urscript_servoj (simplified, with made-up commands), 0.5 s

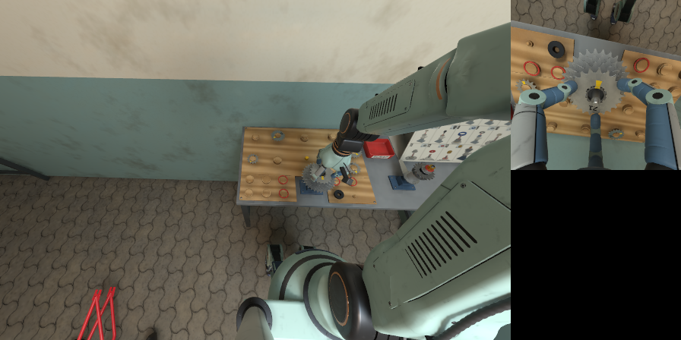R joints 5 10 131 2 31 -78, 334 -29 941, 1 1 -100, 33 94 1, 69, tips 0 -40 147, 39 21 147, -38 21 147. Torso joints 277. Base. Camera 36 213 1507, 46 2 -89, 4 -100 0
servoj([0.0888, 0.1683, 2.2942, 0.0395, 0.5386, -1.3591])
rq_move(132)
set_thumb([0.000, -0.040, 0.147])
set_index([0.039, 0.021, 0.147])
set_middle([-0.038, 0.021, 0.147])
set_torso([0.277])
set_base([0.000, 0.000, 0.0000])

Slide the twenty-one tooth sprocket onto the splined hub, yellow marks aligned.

servoj([0.0883, 0.1994, 2.3003, 0.0420, 0.5020, -1.3614])
rq_move(158)
set_thumb([0.000, -0.033, 0.145])
set_index([0.030, 0.017, 0.145])
set_middle([-0.028, 0.016, 0.145])
